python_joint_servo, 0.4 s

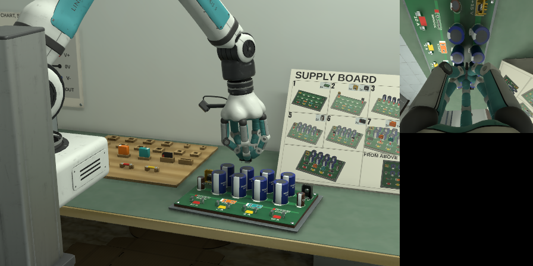R joints 30 30 107 -8 39 33, 509 -286 114, 2 -11 -99, 54 -84 10, 7, tips 0 -13 144, 13 -2 144, 5 6 145, -8 11 144, -6 -4 146. Torso joints 702. Base. Camera -863 -683 607, 89 34 -30, 35 -94 -1
arm.servo_j([0.529, 0.521, 1.875, -0.135, 0.676, 0.573])
arm.gripper.move(0.007)
arm.move_thumb(0.000, -0.013, 0.144)
arm.move_index(0.013, -0.002, 0.144)
arm.move_middle(0.005, 0.006, 0.145)
arm.move_ring(-0.008, 0.011, 0.144)
arm.move_little(-0.006, -0.004, 0.146)
torso.move(0.702)
base.move(0.000, 0.000, 0.000)

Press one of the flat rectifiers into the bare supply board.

arm.servo_j([0.751, 0.578, 1.864, -0.100, 0.612, 0.351])
arm.gripper.move(0.005)
arm.move_thumb(0.000, 0.003, 0.133)
arm.move_index(-0.010, 0.003, 0.127)
arm.move_middle(-0.012, -0.014, 0.125)
arm.move_ring(0.007, -0.007, 0.128)
arm.move_little(0.017, 0.010, 0.126)
